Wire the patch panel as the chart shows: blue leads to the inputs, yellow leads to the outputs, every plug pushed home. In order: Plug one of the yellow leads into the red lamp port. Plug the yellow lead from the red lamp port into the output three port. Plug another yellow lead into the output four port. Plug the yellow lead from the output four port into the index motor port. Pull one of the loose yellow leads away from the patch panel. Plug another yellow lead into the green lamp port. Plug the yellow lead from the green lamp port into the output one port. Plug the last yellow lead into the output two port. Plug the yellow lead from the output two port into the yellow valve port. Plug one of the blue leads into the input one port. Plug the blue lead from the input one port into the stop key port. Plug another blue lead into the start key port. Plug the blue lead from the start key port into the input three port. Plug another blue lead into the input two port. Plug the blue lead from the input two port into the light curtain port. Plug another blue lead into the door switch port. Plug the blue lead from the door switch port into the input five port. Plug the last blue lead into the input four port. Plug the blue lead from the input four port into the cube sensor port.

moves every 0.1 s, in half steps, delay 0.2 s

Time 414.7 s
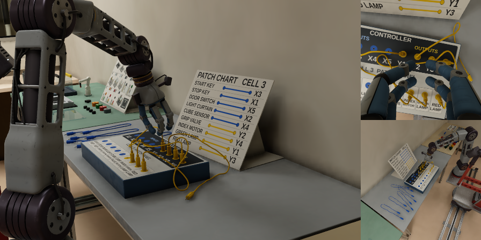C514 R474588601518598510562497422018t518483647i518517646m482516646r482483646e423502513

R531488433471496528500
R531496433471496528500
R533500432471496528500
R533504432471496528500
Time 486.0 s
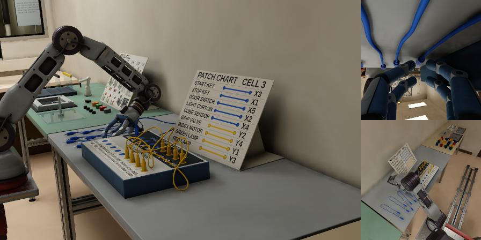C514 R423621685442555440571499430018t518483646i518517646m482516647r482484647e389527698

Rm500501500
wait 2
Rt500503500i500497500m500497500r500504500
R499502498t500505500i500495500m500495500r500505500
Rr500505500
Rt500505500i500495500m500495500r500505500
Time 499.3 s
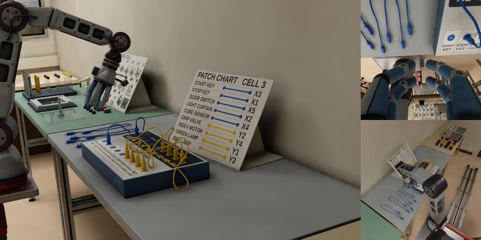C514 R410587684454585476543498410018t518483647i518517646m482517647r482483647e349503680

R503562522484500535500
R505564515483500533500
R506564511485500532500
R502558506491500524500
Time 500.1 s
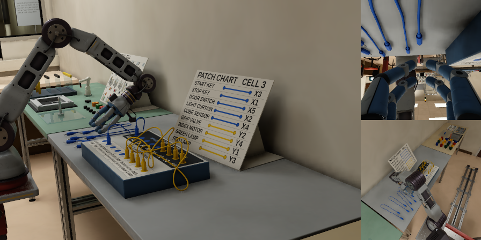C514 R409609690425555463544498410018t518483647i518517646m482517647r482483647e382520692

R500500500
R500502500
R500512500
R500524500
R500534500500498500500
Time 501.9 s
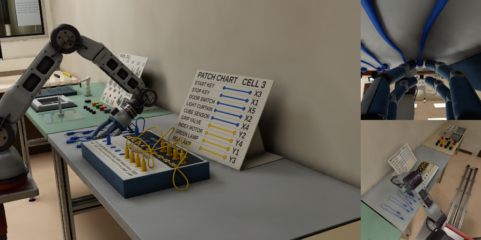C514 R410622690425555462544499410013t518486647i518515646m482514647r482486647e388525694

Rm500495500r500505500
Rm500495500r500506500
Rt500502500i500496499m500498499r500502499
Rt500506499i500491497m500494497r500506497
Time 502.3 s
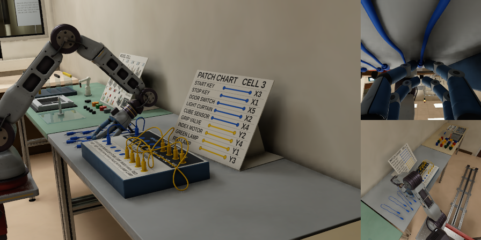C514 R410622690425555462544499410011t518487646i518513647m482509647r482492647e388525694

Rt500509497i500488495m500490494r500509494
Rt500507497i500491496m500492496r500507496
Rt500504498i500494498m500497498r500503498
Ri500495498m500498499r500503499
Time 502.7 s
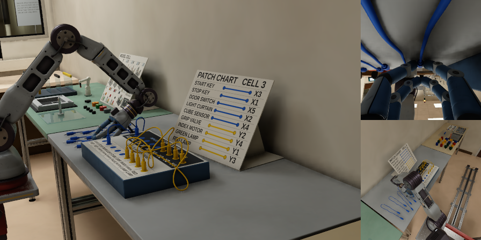C514 R410622690425555462544499410009t518488647i518512647m482506646r482494646e388525694

Rr500503499
hold
R500494500501498497500
R500484500503498495500
R497470499505500490500
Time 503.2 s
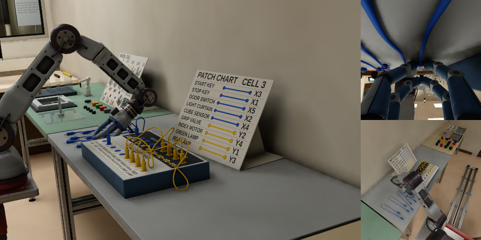C514 R410622690425555462544499410009t518487646i518512647m482507646r482494646e388525694

R495462497508500485500
R495450497511500475500
R495440497515500470500
R492432496517500467500
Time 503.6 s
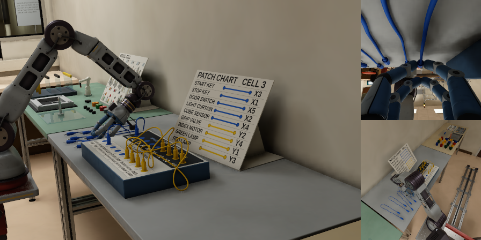C514 R409617690430561464545499411009t518488646i518512647m482507646r482494646e382520692

R492432496518500465500
R492434496518500465500
R492434496516500465500
R494436496517500467500
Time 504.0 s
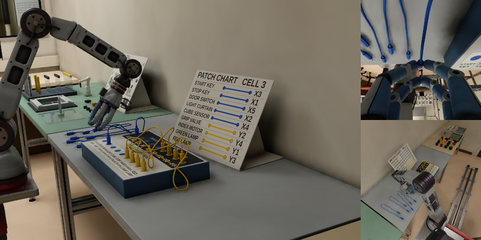C514 R409605690446579472545499411009t518488646i518512647m482507646r482493646e363508686

R497436490518500465500
R500440481518500465500
R505446471516500465500
R512456458517500467500
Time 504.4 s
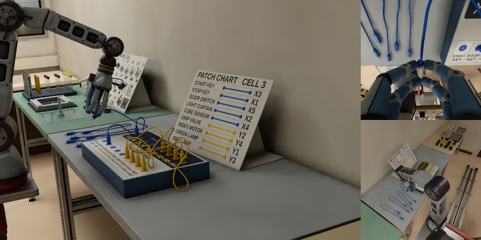C514 R408592689468593483544499410009t518488646i518512647m482507646r482493646e342501680

R515466449516500465500
R519480441516500465500
R522490440518500465500
R524502438518500465500t500505498i500493498m500496498r500505498
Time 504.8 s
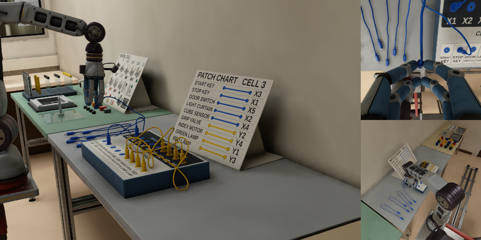C514 R411582681492600495544499410009t518488646i518512647m482507646r482493646e324499675

R522512438516500465500i500492497m500494498r500506498
R519528443516500465500t500506498i500491497m500493497r500507497
R518544452516500465500t500507497i500490496m500492497r500508497
R513558464516500465500t500508497i500489496r500509496
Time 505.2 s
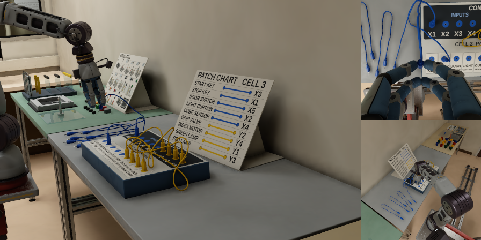C514 R416582669517598508544500410009t518488646i518512647m482507645r482494646e315499676

R507568477516500465500m500492496
R501568485515500468500r500508496
R499560492510500478500
R499546496506500487500t500506497i500491496m500493497r500507497
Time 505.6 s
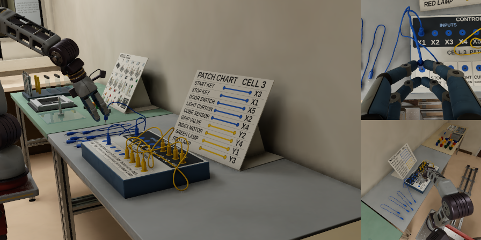C514 R420593661540590520544500410008t518488646i518512647m482506646r482494646e313499678

R500532500t500505498i500492497m500494498r500505498
R500520500t500503499i500495498m500498499r500502499
hold
Rm500497499
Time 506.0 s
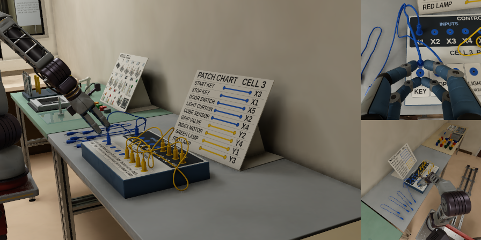C514 R421602660550583524544500410008t518488646i518512647m482506646r482494646e317499677

hold
hold
R494502500497500499500
R487506498496500499500
R484506497496500501500
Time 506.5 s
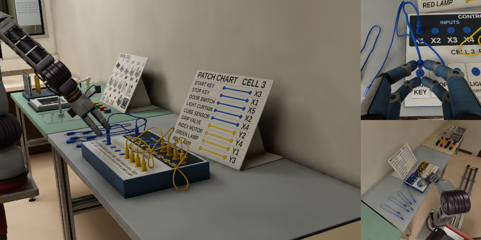C514 R421604660550583524544500410009t518487647i518512647m482507646r482494646e318499677

R488506496
R492508496498500501500
R496512499
R498514501
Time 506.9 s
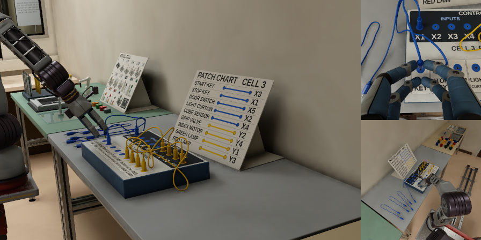C514 R418605659549584522544498410009t518487647i518512647m482507646r482494646e316499678

R500512500
R500512500
R500510500
R500510500
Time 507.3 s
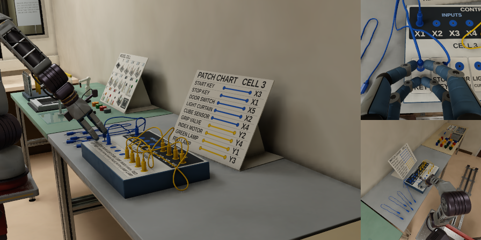C514 R417607659550584522544498410009t518487647i518512647m482507646r482494646e317499677

R500508500t500505498m500496498r500504498
Rt500504499i500496499m500497499r500503499
Rt500505498i500495498m500496498r500504498
Ri500493498m500495498r500505498
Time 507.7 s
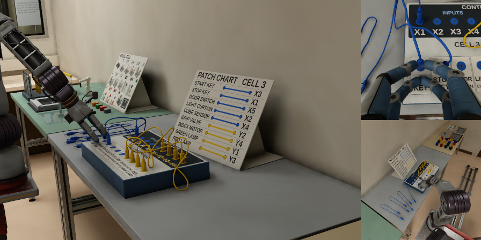C514 R417609659550584522544498410009t518488646i518512646m482507646r482494646e318499677

Rt500506497i500492497m500494497r500506497
Ri500490497m500492497r500508497
R501504502t500507497i500489496m500491496r500509496
R501506502
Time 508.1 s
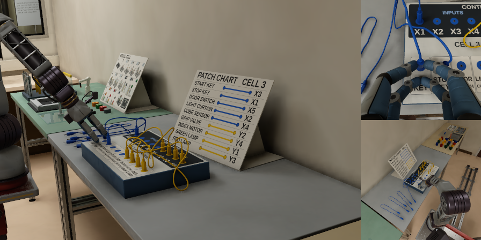C514 R417609659550584522544498410008t518488646i518512646m482506645r482494645e318499677

R500506500
R500508500
hold
hold
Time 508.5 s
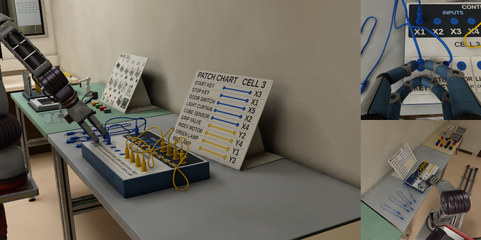C514 R417609659550584522544497410008t518488646i518512646m482506645r482494645e318499677

R501502502499500504500t500503499i500495498m500496498r500504498
R500498500499500509500t499500500i500499500m500499500r500501500
R502494499497498509500t500499500i500501500m500501500r500499500
R502490499497498509500
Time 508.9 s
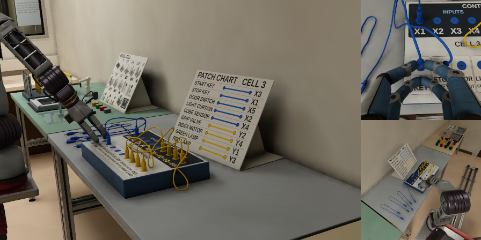C514 R417609659548585522544498410008t518488646i518512646m482506645r482494645e318499677

R502482499499498509500t500499500i500501500m500501500r500499500
R500478500499500509500i500501500m500501500
R500482500t500499500r500499500
Rm500503500r500497500
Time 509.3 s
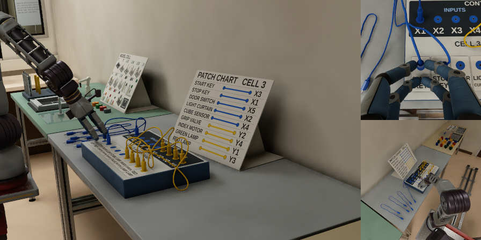C514 R417606659542589521545500410012t518486646i518514647m482508646r482492646e318499677

Rm500505500r500494500
Rm500505501r500495501
Rt500501500i500498500m500500501r500500501
R502500499t500504501i500495500m500497501r500503501
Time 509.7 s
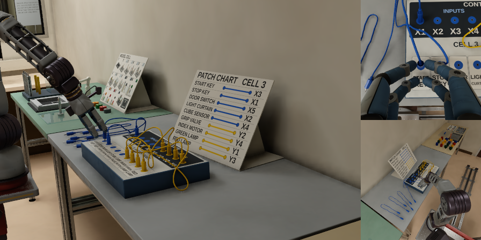C514 R417605659541589520544500410013t518485646i518514647m482511646r482489646e317499677

R504500501i500495500m500495500r500504500
R504500501t501505500i500494500m500495500r500505500
Rt501506500i500494500m500494500r500505500
R500502500t500502499i500498499m500499499r500501499
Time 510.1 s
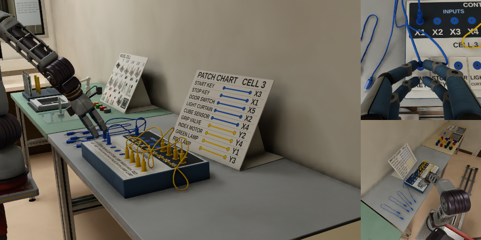C514 R418605659541589520544500410006t518489647i518510647m482509647r482491647e318499677

Rt500506497i500491496m500493497r500506497
R500504500t500510494i500484492m500487493r500513493
R499506498t500513493i500481490m500483491r500517491
R497510499t500514494i500481491
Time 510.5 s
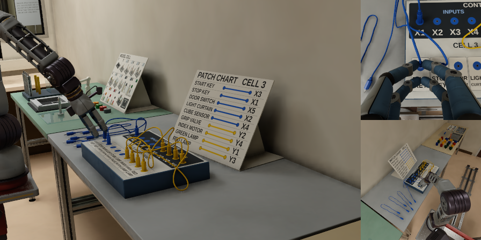C514 R418605659541589520544500410003t518490647i518509647m482506646r482493646e318499676

R496516499t500513494i500481491
R497520499
R497522499
R498524501
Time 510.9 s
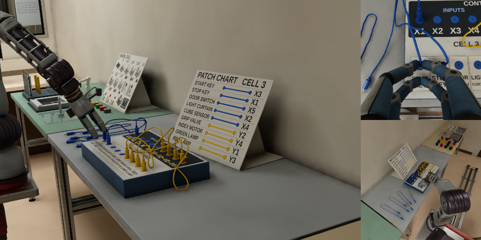C514 R417606659541589520544500410001t519491646i518508646m482505645r482494645e318499676

R499526503
R501520502
R501520502
hold
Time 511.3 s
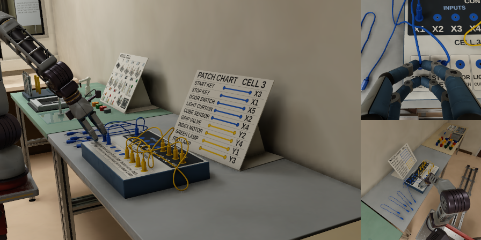C514 R417608658542588520544499410001t519491646i518508646m482505645r482494645e319499676

hold
R501514502t499511495i500484493m500487493r500514493
R501510502t499504498i500494497m500496497r500504497
R501506502t499495500i500505500m500508500r500493500
R501502502t500492501i500509501m500511501r500489501
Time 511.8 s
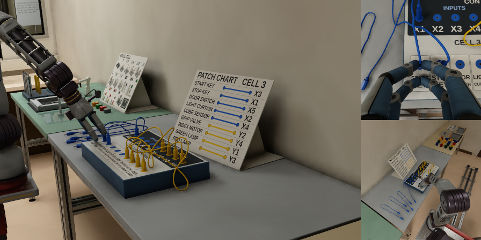C514 R417608658543588520544499410001t519491646i518508646m482505645r482494645e319499676

R501500502t500492501i500510502
R501496502i500507501
R498488501t500499500i500502500
R497476499499500503500
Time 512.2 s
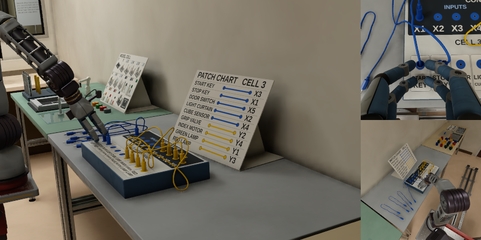C514 R417608659541589520544500410018t519483647i518516647m482515646r482484646e319499676

R497464497498502507500t500501500
R496454499495502516500
R494444500494506525500
R491436505492508532500
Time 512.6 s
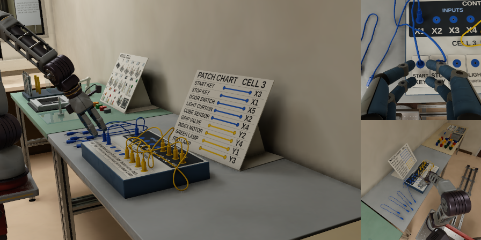C514 R416602658538590519544501410019t519483647i518517646m482516646r482483646e317499677

R485436513489508537500
R478444524489508537500
R473456534489510537500
R468468544491510537500
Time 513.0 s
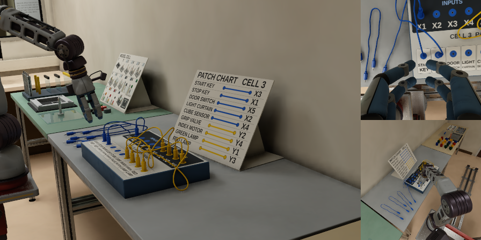C514 R413590660517598511539504408019t519483647i518517646m482516646r482483646e316499677

R468482550492508539500
R469490552492508539500
R469496554491508537500
R469500554491508537500
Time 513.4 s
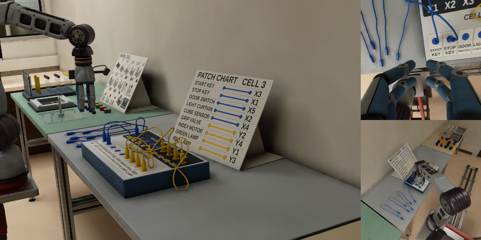C514 R405584670488599503530506405019t519483647i518517646m482516646r482483646e321499675

R470506556491508537500
R471510554492508539500
R473518551492508539500
R477530545491508537500
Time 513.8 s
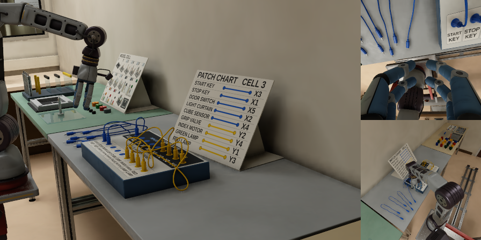C514 R398584680466594497524506403019t519483647i518517646m482516646r482483646e328499675

R481542540491508537500
R487548532491510537500
R493556523491510537500
R497560518491508537500
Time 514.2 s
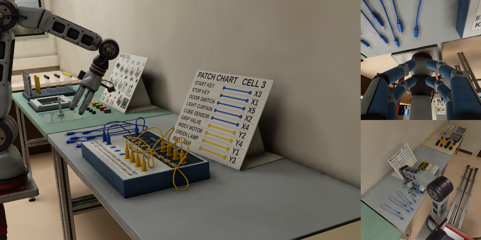C514 R393591689440580493516504401019t519483647i518517646m482516646r482483646e346502679

R502562512491508537500
R504562507490508535500
R503556503494506525500
R501548502496504514500
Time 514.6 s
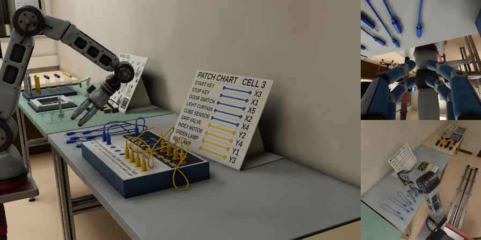C514 R392602692423563492510500401019t519483647i518517646m482516646r482483646e362507682

R500528500
hold
R500500500500500500500
hold
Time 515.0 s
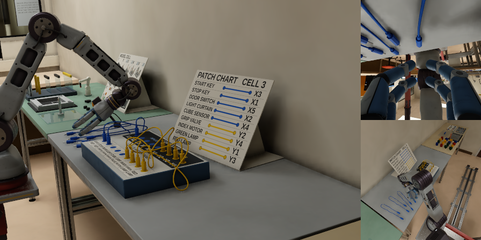C514 R393610692417555493508499400019t519483647i518517646m482516646r482483646e374514684

R500502500
R500510500
R498522501
R498534501
R498542501
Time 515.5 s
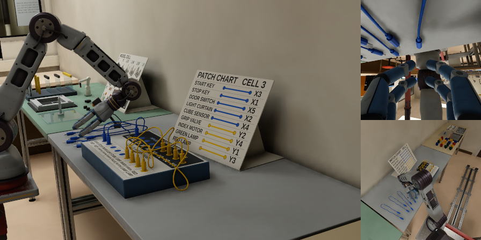C514 R393611692417555493508498400019t519483647i518517646m482516646r482483646e375514684

R498542501
R498534501
R500524500
R500516500
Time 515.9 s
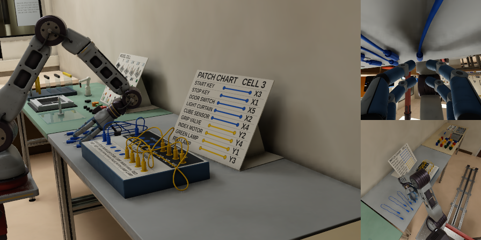C514 R392619693417555493508498400019t519483647i518517646m482516646r482483646e379517685

R500508500
hold
hold
R502500499t500503500i500497500m500497500r500502500
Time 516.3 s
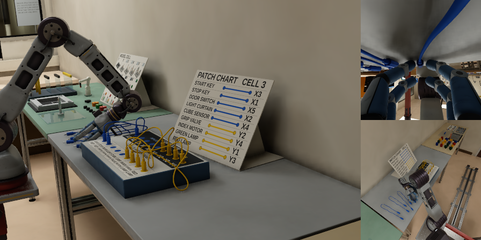C514 R392622693417555493508499400018t518483647i518517646m482516646r482483646e381518686

Rt500505500i500495500m500496500r500504500
R502500499t500505500m500496500
Rt500505500i500495500m500496500r500504500
Rt501500500i500499500m500496500r500504500
Rt500500499m500496500r500504500
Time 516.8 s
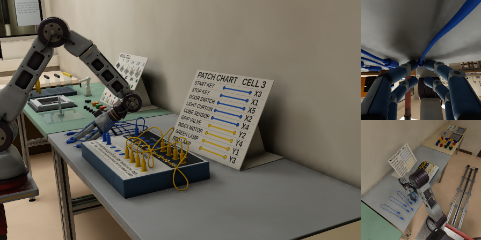C514 R392622693417555493508499400011t518487647i518514647m482513646r482487646e381518686

Ri500500499m500495500r500504500
Rm500495500r500504500
Rm500496500r500504500
Rm500499500r500502500
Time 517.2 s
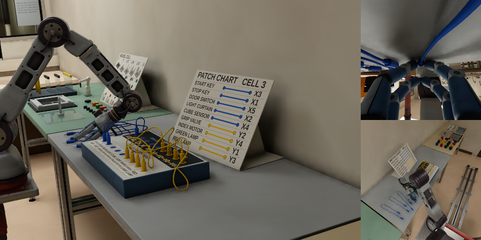C514 R392622693417555493508498400012t518487646i518514647m482507647r482492646e381518686

Rt500503499i500494498m500495498r500504498
Rt500507497i500489496m500490495r500509495
Ri500489496r500510495
Rt500507497m500490495
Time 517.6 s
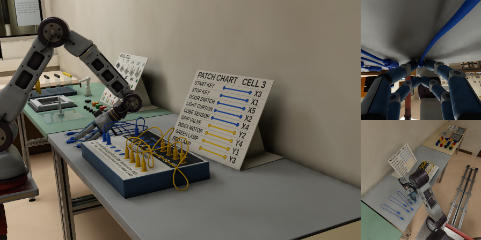C514 R392622693417555493508498400010t518488646i518513646m482506647r482493646e381518686

hold
hold
R500486500
R500470500501498496500
R498448501502498487500
